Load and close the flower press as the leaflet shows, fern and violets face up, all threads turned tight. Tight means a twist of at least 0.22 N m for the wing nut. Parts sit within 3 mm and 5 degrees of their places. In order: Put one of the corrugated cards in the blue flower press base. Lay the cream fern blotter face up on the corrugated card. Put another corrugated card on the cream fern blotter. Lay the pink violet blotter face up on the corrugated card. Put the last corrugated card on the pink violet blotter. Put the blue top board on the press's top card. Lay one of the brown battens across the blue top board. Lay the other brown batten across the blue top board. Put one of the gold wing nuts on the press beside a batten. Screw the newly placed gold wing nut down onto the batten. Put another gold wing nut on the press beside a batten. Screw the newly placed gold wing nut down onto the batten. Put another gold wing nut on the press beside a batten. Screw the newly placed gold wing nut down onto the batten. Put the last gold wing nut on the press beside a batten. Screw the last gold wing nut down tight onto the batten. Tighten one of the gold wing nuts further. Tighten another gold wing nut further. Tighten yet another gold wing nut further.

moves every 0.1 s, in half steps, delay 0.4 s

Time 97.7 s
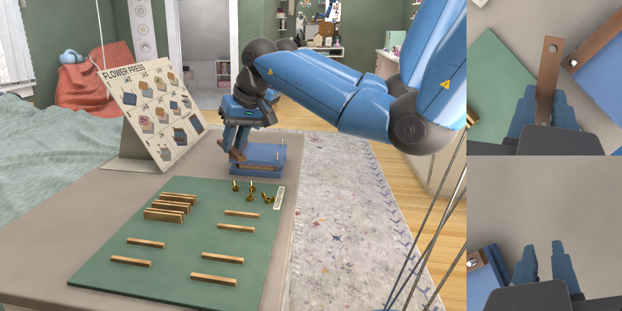C521 R515572502469594515544500590020e602540459 L499567443474592528593517531021e568534372

L561490539499534488500
L559494538501532485500
L555498533502530483500
L549502528501526480500
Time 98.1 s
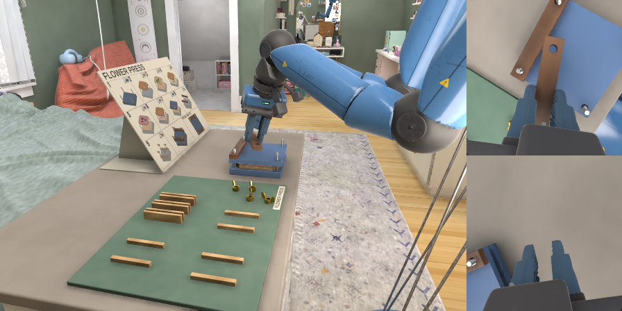C521 R515572502469594515544500590020e602540459 L513565452483594531599517503021e570534374

L533510520501518485500
L518516509502510492500
L509516505
L502510501
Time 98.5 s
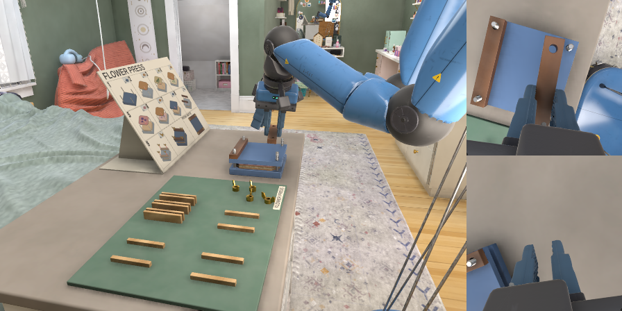C521 R515572502469594515544500590020e602540459 L526564460503594533598504481021e569532379

L500506500
hold
hold
hold
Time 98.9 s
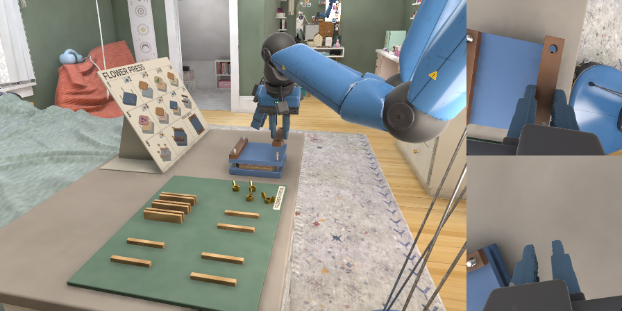C521 R515572502469594515544500590020e602540459 L528568461508594534597501476021e569532379

L501500498
L501502498
L501504498498500499500
L499508497
L499510497
L502512496
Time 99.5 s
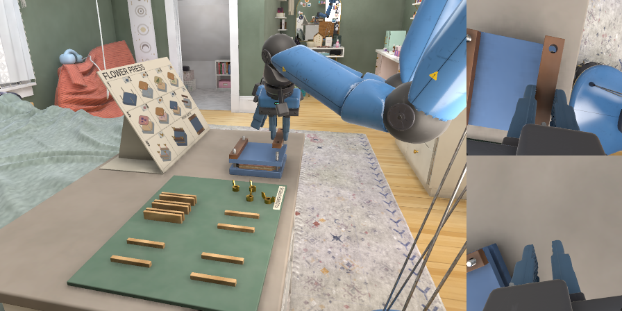C521 R515572502469594515544500590020e602540459 L528568461508594534597501476021e569532379

L501510498
L500510500
L500510500
L500510500498500499500
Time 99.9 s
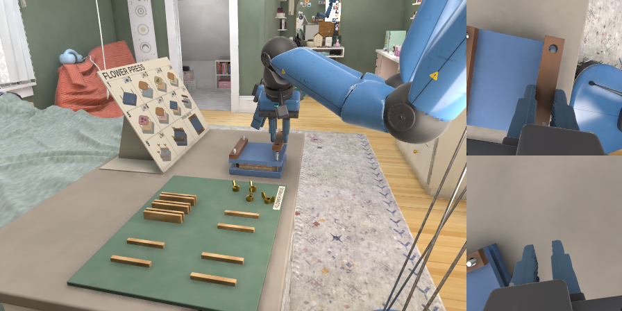C521 R515572502469594515544500590020e602540459 L528570461508594533597500476021e569532378

L500510500
L500510500
L501510498
L500510500
